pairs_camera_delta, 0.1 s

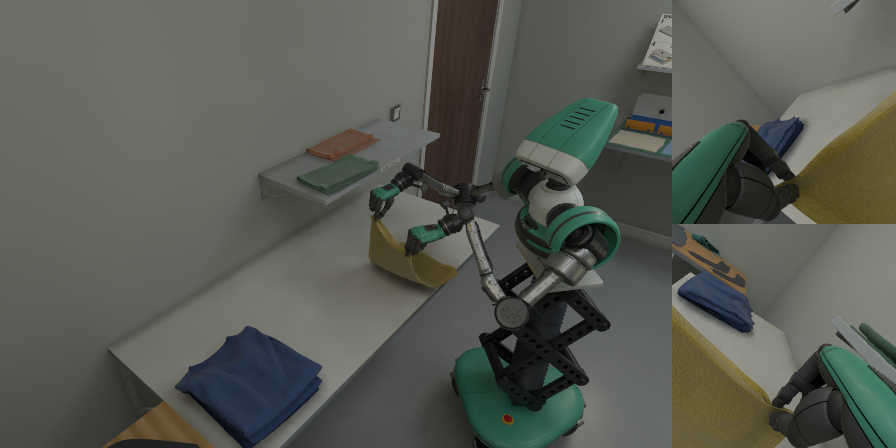R 149 -24 1773, -33 89 33, -78 -6 -62, 0, tips 14 33 124, 17 48 125, 6 45 63, -10 43 56, -22 42 51. L 241 98 1572, -38 81 44, 91 23 35, 0, tips 15 -36 124, 17 -51 125, 6 -45 63, -10 -43 56, -22 -42 51. Base. Camera 1170, -2 -85 -53

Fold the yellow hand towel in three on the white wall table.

R: position x=+7 y=-27 z=-22 rotation rx=-1.3 ry=+0.7 rz=+2.8 thumb thumb_x=+4 thumb_y=+26 thumb_z=-10 index index_x=+5 index_y=-26 index_z=-14 middle middle_x=+0 middle_y=+0 middle_z=+0 ring ring_x=+0 ring_y=+0 ring_z=+0 little little_x=+1 little_y=+0 little_z=+1 | L: position x=-3 y=-24 z=-26 rotation rx=-0.3 ry=+1.0 rz=+3.5 grip=+1 thumb thumb_x=+2 thumb_y=-26 thumb_z=-11 index index_x=+5 index_y=+27 index_z=-14 middle middle_x=+0 middle_y=+0 middle_z=+0 ring ring_x=+0 ring_y=+0 ring_z=+0 little little_x=+0 little_y=+0 little_z=+0 | base forward=+0 left=+0 turn_left=+0.0
